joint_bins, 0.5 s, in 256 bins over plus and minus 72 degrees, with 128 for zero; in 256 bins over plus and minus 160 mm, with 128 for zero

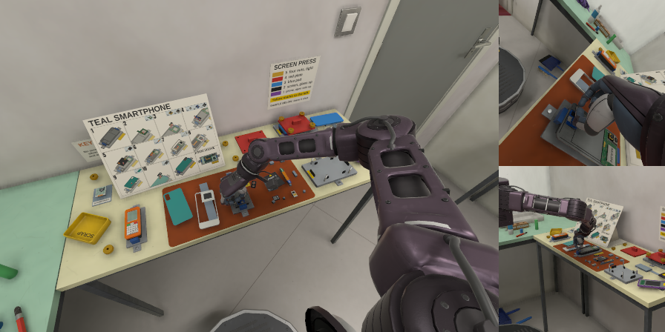R joints 80 44 -109 92 117 -40 -63, 460 -100 27, 0 0 -100, -1 100 0, 0, tips 15 30 90, 16 45 92, 5 37 58, -8 34 51, -18 34 46. Torso joints 614. Base. Head -20 49. Camera 125 -29 582, 62 -23 -75, -34 -94 0

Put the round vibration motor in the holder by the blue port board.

127 128 128 127 128 128 128 0 127 126 129 128 129 129 128 128 128 128 128 128 128 128 128 128 128 128 128 128 128
